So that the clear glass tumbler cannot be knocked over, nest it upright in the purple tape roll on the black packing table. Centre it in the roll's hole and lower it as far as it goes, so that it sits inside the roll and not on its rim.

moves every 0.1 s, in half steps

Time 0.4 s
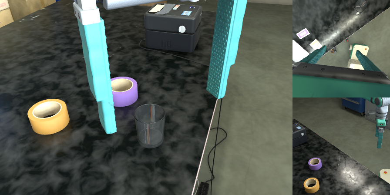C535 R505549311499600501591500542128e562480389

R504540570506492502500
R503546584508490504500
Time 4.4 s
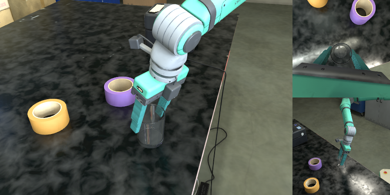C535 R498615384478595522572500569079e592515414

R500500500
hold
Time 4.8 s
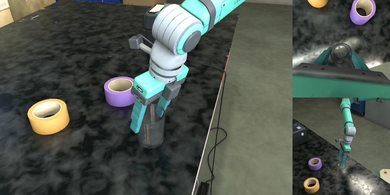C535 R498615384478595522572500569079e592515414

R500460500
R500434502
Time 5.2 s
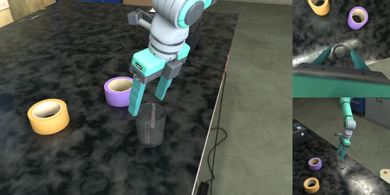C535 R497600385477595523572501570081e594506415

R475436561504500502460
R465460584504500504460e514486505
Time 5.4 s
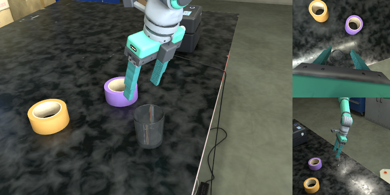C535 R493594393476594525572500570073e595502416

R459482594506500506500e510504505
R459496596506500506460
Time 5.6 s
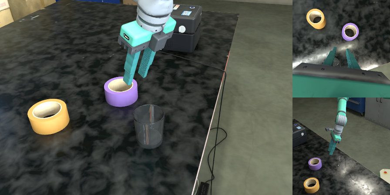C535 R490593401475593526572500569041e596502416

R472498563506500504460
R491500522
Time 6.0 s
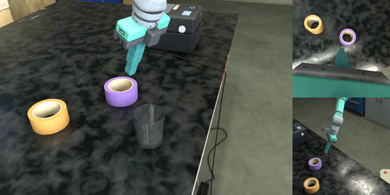C535 R486593409473592528572500569000e596503416

R500500500500500500540
R505502490500500500540
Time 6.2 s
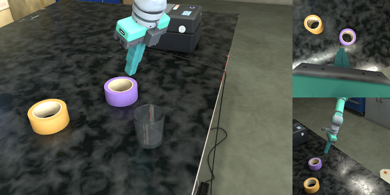C535 R486593409473592528572500569015e596503416

R511504475500500500540
R520508457498500498540
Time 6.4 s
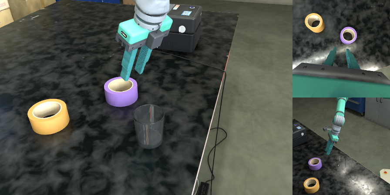C535 R488593406473592528572500569054e596503416

R527512441496500496540
R532516430494498494540
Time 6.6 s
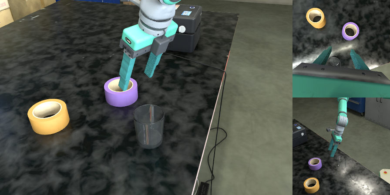C535 R492595398475593526572500570094e596502416

R536520422494498494540
R536522424494500496519
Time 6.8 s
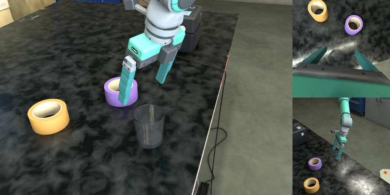C535 R496597390476594524571500570128e595503416

R530524432494500496500
R521524451
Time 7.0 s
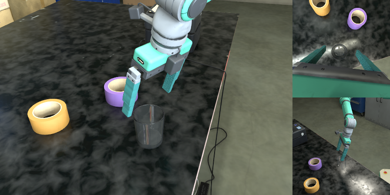C535 R498599384477595523571500570128e594504415

R512524471
R507518486
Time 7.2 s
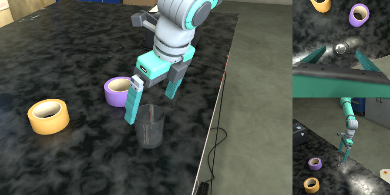C535 R500602380478595522571500570128e593506415

hold
hold
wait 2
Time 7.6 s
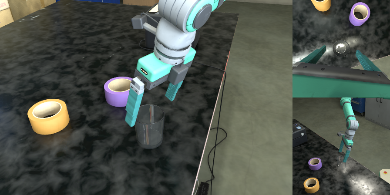C535 R500603380478595522571500570128e593506415

R496512502
R494524506
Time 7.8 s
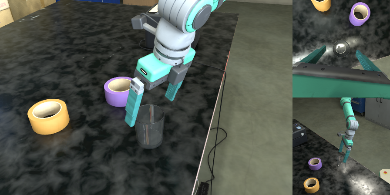C535 R500604380478595522571500570128e593507415

R494528506
R494528508
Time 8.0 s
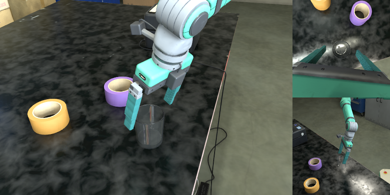C535 R499606381478595522571500570128e592509415

R494530508e496526498
R494528508
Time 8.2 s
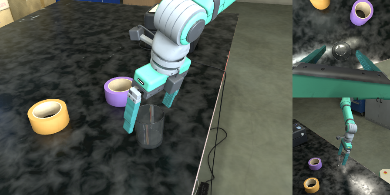C535 R498609382478595522571500570128e592512414

R494526506
R496522506500500500500
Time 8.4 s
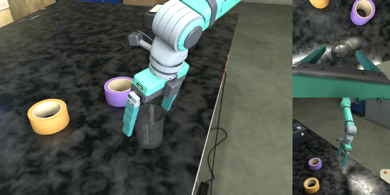C535 R497613382478595522571500570128e592514414

R498512504
hold
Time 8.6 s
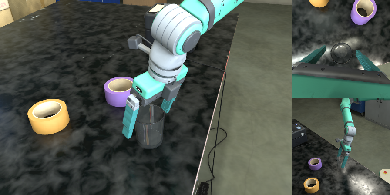C535 R497615383478595522571500570128e591515414

R500500500
R500500500500500500460
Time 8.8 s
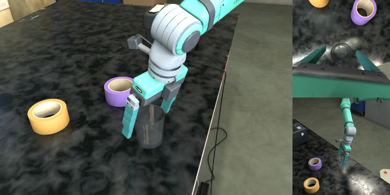C535 R497615383478595522571500570128e591515414

R500500500500500500460
R500500500500500500460
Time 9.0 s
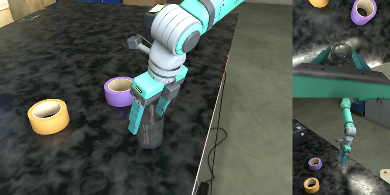C535 R497615383478595522571500570079e591515414

R500500500500500500460
R500500500500500500490
R500500500500500500490
R500500500500500500490
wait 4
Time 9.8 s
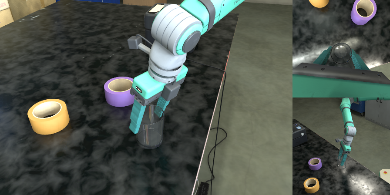C535 R497615383478595522571500570079e591515414

R500482500
R500460500
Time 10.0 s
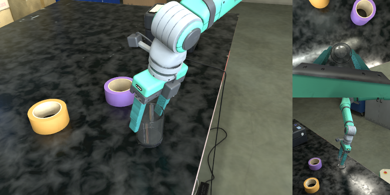C535 R497612383478595522571500570079e591514414

R500434502
R497418510502500502500
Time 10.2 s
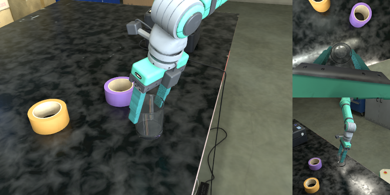C535 R497604383478595522571500570079e592509414

R486420533504500502500
R472434563504500504500
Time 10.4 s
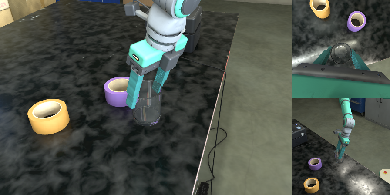C535 R495596388477594524571500570079e593503415

R465458584506500506500
R463480596506500506500e512502505
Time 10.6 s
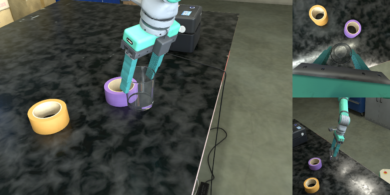C535 R492593395475594525571500570079e595501416

R460492598506500506500
R460496600508500506500
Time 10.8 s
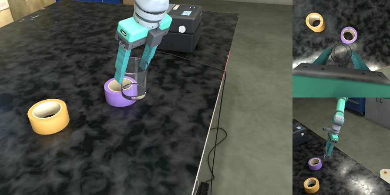C535 R486592409473592527571501570079e596502416

R458500600508500506500
R461504596506500506500
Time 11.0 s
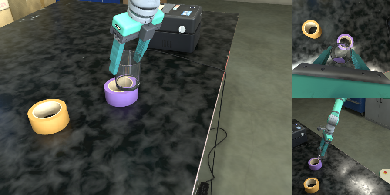C535 R482592420471591529571500570079e595503416

R467514584506500506500
R472524569
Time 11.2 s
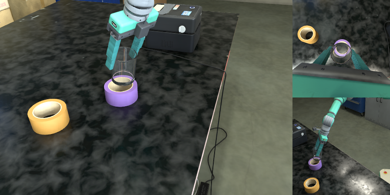C535 R479594427469590530571501570079e594505415

R482528543
R491528520
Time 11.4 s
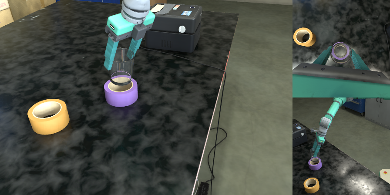C535 R476597433469590530571501570079e592508415

R498518506
hold
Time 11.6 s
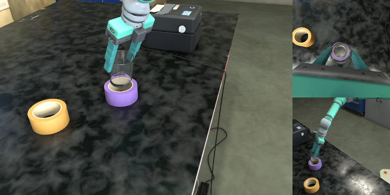C535 R476599433469590531571501570079e592510414

hold
hold
R498506498
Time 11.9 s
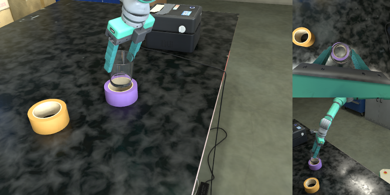C535 R476599433469590531571501570079e592510414

R498514498500500502500
R498520500
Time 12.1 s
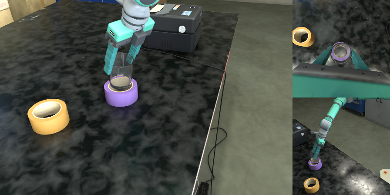C535 R476602433468590531571501570079e592511414

R500520502500500500500
R496514504
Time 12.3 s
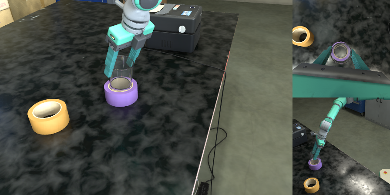C535 R476604433468590531571501570079e591512414

R496510506
R498510502498500498500
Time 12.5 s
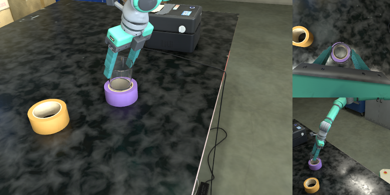C535 R475605434469590530571501570079e591513414

R502510498
R500512498496500496500
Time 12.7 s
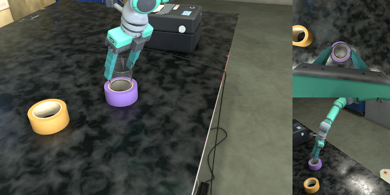C535 R475607434470591530571501570079e590514413

R496516502490500491500
R494520504489500489500
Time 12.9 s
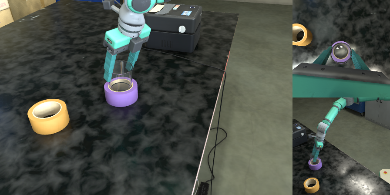C535 R475609434474593525571501570079e588515412

R498520506491500489500
R498518502494500494500
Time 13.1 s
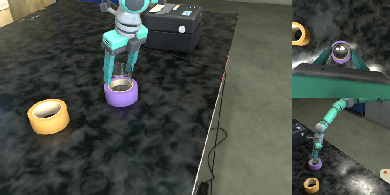C535 R474611435477595522571501570079e584517410

R500518502
R500516500
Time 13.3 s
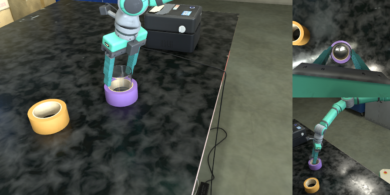C535 R474613435477595522571501570079e583519409

R500514500
R500516500
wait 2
R500508500
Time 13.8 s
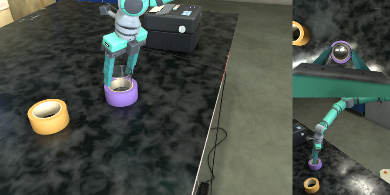C535 R474613435477595522571501570079e583519409

R500502500500500500526
R500500500
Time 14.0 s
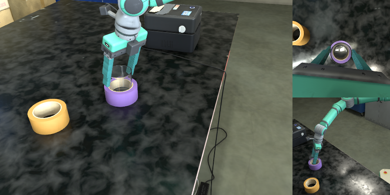C535 R474613435477595522571501570102e583519409

hold
hold
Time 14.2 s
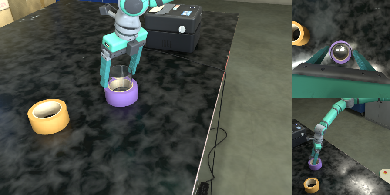C535 R474613435477595522571501570105e583519409

R502496498500500500523
R506478494
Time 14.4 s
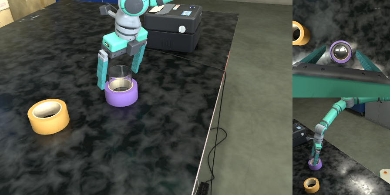C535 R475612434477595522571501570128e584519409

R511456491
R513432489
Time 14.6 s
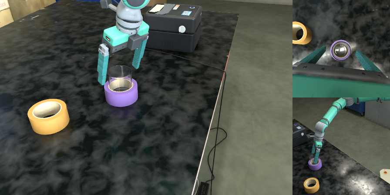C535 R476606433477595522571501570128e585515411

R513414487
R511404491
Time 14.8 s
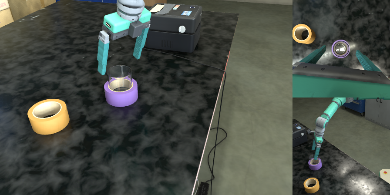C535 R477596432476595523571501570128e588509412

R506408494498500498500
R502424498
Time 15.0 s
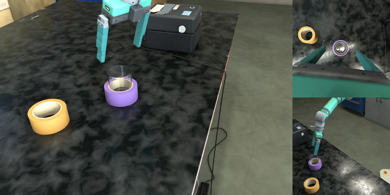C535 R478588432477595522571501570128e590503413

R500444498
R500470500
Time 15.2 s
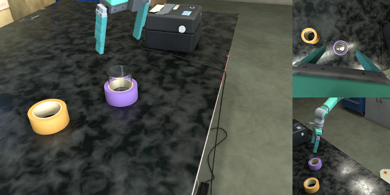C535 R478580431477595522571501570128e590499413

hold
hold
